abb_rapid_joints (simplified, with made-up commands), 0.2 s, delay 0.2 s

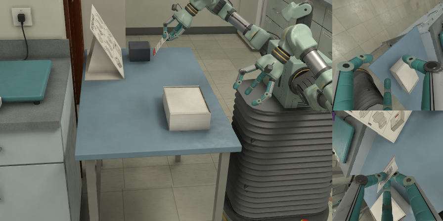R joints 125 46 -89 108 -129 108 28, 550 -227 243, 64 -1 -77, -77 1 -64, 0, tips 0 -11 145, 6 2 145, -5 1 146. L joints 148 75 -93 126 -119 126 7, 364 363 249, 59 -1 -81, 81 -2 59, 75, tips 0 46 146, 40 -23 147, -39 -23 146. Torso joints 151. Base. Camera 822 1558 867, -14 -86 -49, -99 14 3
T_ROB_R: MoveAbsJ [124.6,45.6,-89.3,107.7,-129.2,107.7,28.3], v10, fine, tool0;
T_ROB_R: g_MoveTo 0.0;
T_ROB_R: Set_thumb [0.0,-11.0,145.1];
T_ROB_R: Set_index [5.9,1.9,145.4];
T_ROB_R: Set_middle [-5.3,1.0,145.7];
T_ROB_L: MoveAbsJ [148.5,75.0,-93.3,126.2,-118.6,125.9,6.8], v10, fine, tool0;
T_ROB_L: g_MoveTo 75.4;
T_ROB_L: Set_thumb [0.0,45.8,146.1];
T_ROB_L: Set_index [39.6,-23.1,146.8];
T_ROB_L: Set_middle [-39.3,-22.9,146.5];
Set_torso [151.2];
Set_base [0.0,0.0,0.0];

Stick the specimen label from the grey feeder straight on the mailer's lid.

T_ROB_R: MoveAbsJ [123.6,30.6,-87.6,109.6,-132.2,111.4,43.4], v300, fine, tool0;
T_ROB_R: Set_thumb [0.0,-3.5,141.2];
T_ROB_R: Set_index [-6.8,-3.9,137.5];
T_ROB_R: Set_middle [7.6,-4.9,137.7];
T_ROB_L: g_MoveTo 75.5;
T_ROB_L: Set_thumb [0.0,46.1,146.2];
T_ROB_L: Set_index [39.2,-23.0,146.5];
T_ROB_L: Set_middle [-39.6,-22.5,146.5];
Set_base [0.1,0.0,0.0];
